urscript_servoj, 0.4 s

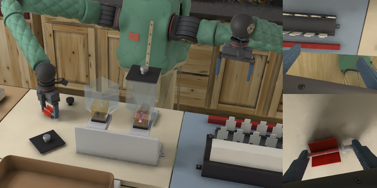R joints 115 43 -126 109 -78 67 78, 744 -213 24, 0 0 -100, 35 94 0, 84. L joints 130 82 -103 113 106 -112 34, 573 551 313, 0 0 -100, 0 -100 0, 110. Torso joints 496. Camera 1925 662 1012, -80 -29 -53, -36 93 4
servoj([2.0054, 0.7466, -2.1966, 1.8962, -1.3600, 1.1739, 1.3650]) # right
rq_move(60) # right
servoj([2.2692, 1.4297, -1.8011, 1.9736, 1.8479, -1.9493, 0.5864]) # left
rq_move(0) # left
set_torso([0.496])

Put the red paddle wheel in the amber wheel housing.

servoj([2.0490, 0.7382, -2.1693, 1.8923, -1.3114, 1.2224, 1.2063]) # right
rq_move(79) # right
servoj([2.2695, 1.4305, -1.8008, 1.9741, 1.8482, -1.9496, 0.5864]) # left
